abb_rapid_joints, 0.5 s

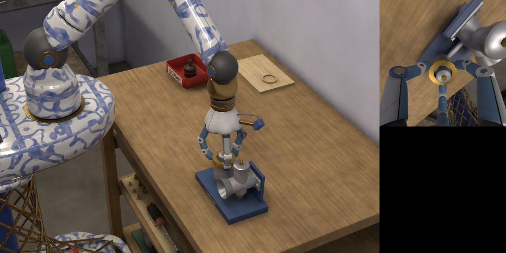R joints 9 44 -47 106 41 44 93, 386 -336 90, 0 -9 -100, -98 -19 2, 53, tips 0 -34 146, 31 17 146, -29 17 145. Torso joints 569. Base. Camera -232 -1397 1094, 36 72 -60, 90 -45 0
MoveAbsJ [9.0,44.1,-46.6,106.3,40.7,43.8,93.0], vmax, fine, tool0;
g_MoveTo 52.7;
Set_thumb [0.0,-34.4,146.3];
Set_index [30.6,16.9,146.5];
Set_middle [-29.2,16.7,145.3];
Set_torso [568.8];
Set_base [0.0,0.0,0.0];

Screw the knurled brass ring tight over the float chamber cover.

MoveAbsJ [2.1,50.3,-57.5,106.6,52.2,49.1,140.0], vmax, fine, tool0;
g_MoveTo 37.7;
Set_thumb [0.0,-20.8,142.4];
Set_index [14.4,8.9,141.4];
Set_middle [-16.0,6.9,141.1];
Set_base [0.0,-0.1,0.0];
